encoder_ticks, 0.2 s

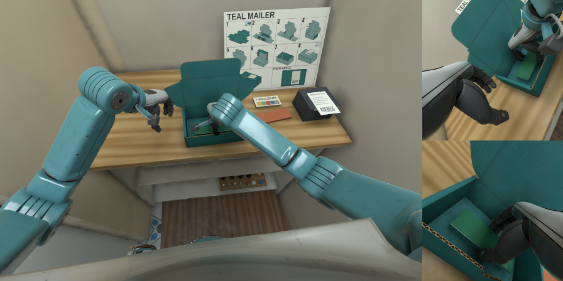R joints 37 12 -46 93 5 -80 46, 530 -75 870, 1 0 -100, 100 1 1, 44, tips 16 17 124, 21 76 125, 4 77 125. L joints 40 18 -35 111 28 -91 19, 494 87 974, 0 0 -100, -89 45 0, 52, tips 15 -13 125, 21 -80 125, 4 -80 125. Torso joints 353. Base. Head -8 57. Camera 123 -10 1396, 55 -8 -83, -14 -99 0
2472,2188,1524,3106,2100,1139,2570,44,16,17,124,21,76,125,4,77,125,2504,2254,1647,3313,2362,1015,2261,52,15,-13,125,21,-80,125,4,-80,125,353,0,0,2048,1958,2691

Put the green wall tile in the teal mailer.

2463,2187,1521,3093,2091,1159,2574,29,18,47,116,21,57,121,4,66,123,2504,2254,1647,3313,2362,1015,2261,52,15,-13,124,22,-80,126,4,-80,125,353,0,0,2048,1960,2691
